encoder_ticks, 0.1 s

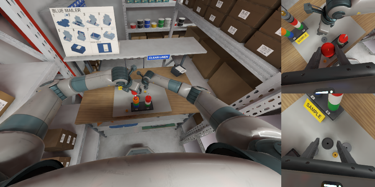R joints 52 21 -71 78 -132 62 15, 716 -44 74, 33 27 -91, 63 -78 0, 66. L joints 64 25 -77 123 -131 91 58, 545 1 265, 36 -22 -91, -53 -85 0, 49. Torso joints 923. Base. Head -5 54. Camera 130 -7 798, 58 -5 -81, -9 -100 0
2638,2283,1243,2936,548,2750,2224,66,2780,2329,1174,3450,560,3087,2713,49,923,0,0,2048,1991,2662

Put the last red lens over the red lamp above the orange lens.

2638,2283,1243,2936,547,2750,2224,66,2780,2321,1173,3445,559,3086,2712,43,923,0,0,2048,1991,2662
